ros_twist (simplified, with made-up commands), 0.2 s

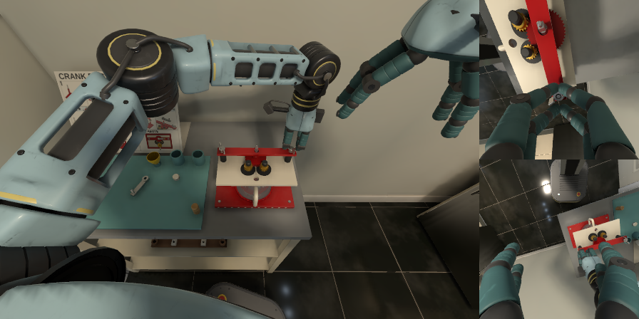R 403 -120 420, 0 0 -100, 0 100 0, 112, tips 19 -66 131, 19 66 131, -19 66 131, -19 -66 131. L 522 -8 195, 0 -1 -100, 100 8 0, 0, tips 19 5 131, 19 -7 131, -19 -5 131, -19 8 131. Base. Camera 126 22 585, 60 19 -78, 30 -95 0

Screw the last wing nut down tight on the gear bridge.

right_twist: {linear: {x: 0.000, y: 0.000, z: 0.000}, angular: {x: 0.00, y: 0.00, z: 0.00}}
right_gripper: {position: 0.112}
right_thumb: {thumb_x: 0.000, thumb_y: 0.000, thumb_z: 0.000}
right_index: {index_x: 0.000, index_y: 0.000, index_z: 0.000}
right_middle: {middle_x: 0.000, middle_y: 0.000, middle_z: 0.000}
right_ring: {ring_x: 0.000, ring_y: 0.000, ring_z: 0.000}
left_twist: {linear: {x: 0.000, y: 0.000, z: -0.008}, angular: {x: 0.01, y: -0.02, z: -2.00}}
left_gripper: {position: 0.000}
left_thumb: {thumb_x: 0.000, thumb_y: 0.000, thumb_z: 0.000}
left_index: {index_x: 0.000, index_y: 0.000, index_z: 0.000}
left_middle: {middle_x: 0.000, middle_y: 0.000, middle_z: 0.000}
left_ring: {ring_x: 0.000, ring_y: 0.000, ring_z: 0.000}
cmd_vel: {linear: {x: 0.000, y: 0.000}, angular: {z: 0.00}}
